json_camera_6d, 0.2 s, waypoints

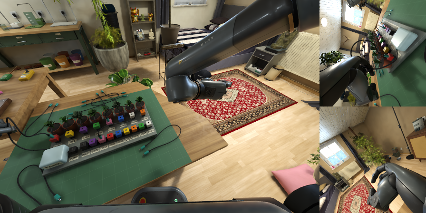R 233 -101 448, 41 -38 83, 90 34 -29, 5, tips 17 31 107, 25 62 109, 6 44 75, -13 40 66. L -612 104 425, -20 16 97, -83 49 -26, 9, tips 17 -28 108, 26 -64 109, 6 -43 75, -13 -40 66. Base. Head -1 47. Camera 526, 0 -68 -74
{"right": {"position": [0.233, -0.101, 0.448], "rotation": [0.166, -0.862, -0.480, 0.896, 0.335, -0.292], "gripper": 0.005, "thumb": [0.017, 0.031, 0.107], "index": [0.025, 0.062, 0.109], "middle": [0.006, 0.044, 0.075], "ring": [-0.013, 0.040, 0.066]}, "left": {"position": [-0.612, 0.104, 0.425], "rotation": [0.518, 0.854, -0.036, -0.831, 0.493, -0.258], "gripper": 0.009, "thumb": [0.017, -0.028, 0.108], "index": [0.026, -0.064, 0.109], "middle": [0.006, -0.043, 0.075], "ring": [-0.013, -0.040, 0.066]}, "base": [0.000, 0.000, 0.000], "head": [-0.026, 0.828]}

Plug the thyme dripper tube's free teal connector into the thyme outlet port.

{"right": {"position": [0.233, -0.102, 0.449], "rotation": [0.166, -0.862, -0.480, 0.896, 0.335, -0.292], "gripper": 0.005, "thumb": [0.017, 0.031, 0.107], "index": [0.025, 0.062, 0.109], "middle": [0.006, 0.044, 0.075], "ring": [-0.013, 0.040, 0.066]}, "left": {"position": [-0.613, 0.134, 0.458], "rotation": [0.517, 0.855, -0.035, -0.831, 0.492, -0.260], "gripper": 0.009, "thumb": [0.017, -0.028, 0.108], "index": [0.025, -0.064, 0.109], "middle": [0.006, -0.043, 0.075], "ring": [-0.013, -0.040, 0.066]}, "base": [0.000, 0.000, 0.000], "head": [-0.026, 0.828]}
